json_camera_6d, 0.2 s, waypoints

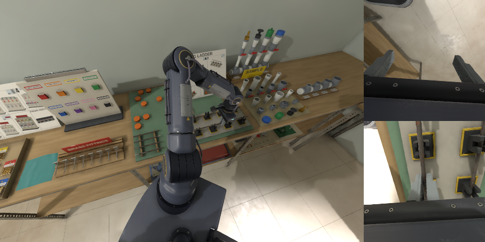R 244 10 818, 0 58 81, -29 -78 56, 7. L -463 494 239, 0 58 81, -41 74 -53, 110. Base. Head -66 54. Camera 745, 0 -58 -81
{"right": {"position": [0.244, 0.010, 0.818], "rotation": [-0.957, 0.236, -0.169, -0.290, -0.777, 0.558], "gripper": 0.007}, "left": {"position": [-0.463, 0.494, 0.239], "rotation": [0.912, 0.333, -0.239, -0.411, 0.742, -0.530], "gripper": 0.110}, "base": [0.000, 0.000, 0.000], "head": [-1.148, 0.950]}

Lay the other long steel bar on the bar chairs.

{"right": {"position": [0.244, 0.017, 0.829], "rotation": [-0.958, 0.232, -0.167, -0.286, -0.778, 0.559], "gripper": 0.000}, "left": {"position": [-0.463, 0.494, 0.239], "rotation": [0.912, 0.334, -0.239, -0.411, 0.743, -0.529], "gripper": 0.110}, "base": [0.000, 0.000, 0.000], "head": [-1.147, 0.950]}
